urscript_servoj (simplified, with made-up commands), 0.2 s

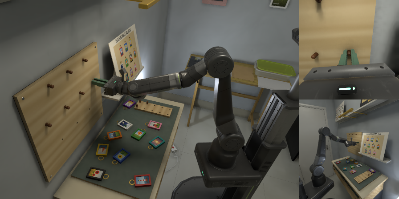R joints 6 28 78 45 -23 -42, 733 -179 388, 93 -38 0, -38 -93 0, 11. Torso joints 419. Base. Camera 575 740 953, -10 -80 -59, -99 8 6
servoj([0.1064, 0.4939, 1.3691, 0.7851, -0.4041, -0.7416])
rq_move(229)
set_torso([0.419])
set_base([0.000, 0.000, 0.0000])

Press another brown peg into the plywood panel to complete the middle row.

servoj([0.1084, 0.5052, 1.3500, 0.8071, -0.4050, -0.7644])
rq_move(231)
